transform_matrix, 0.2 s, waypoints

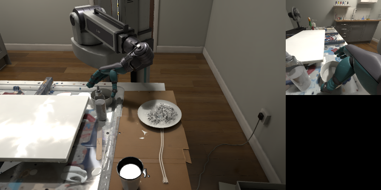R 282 416 66, 63 14 -76, 34 -94 11, 93, tips 15 -12 121, 21 106 118, 4 107 122, -12 108 118, -28 104 97. Camera 669 1052 556, -57 -58 -58, -72 70 1
matrix: 0.698 0.335 0.632 0.282 0.323 -0.936 0.139 0.416 0.638 0.107 -0.762 0.066; gripper: 0.093; thumb: 0.015 -0.012 0.121; index: 0.021 0.106 0.118; middle: 0.004 0.107 0.122; ring: -0.012 0.108 0.118; little: -0.028 0.104 0.097

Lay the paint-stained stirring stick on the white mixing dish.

matrix: 0.703 0.336 0.626 0.294 0.324 -0.936 0.138 0.414 0.633 0.106 -0.767 0.103; thumb: 0.015 -0.013 0.121; ring: -0.012 0.107 0.118; little: -0.028 0.104 0.096
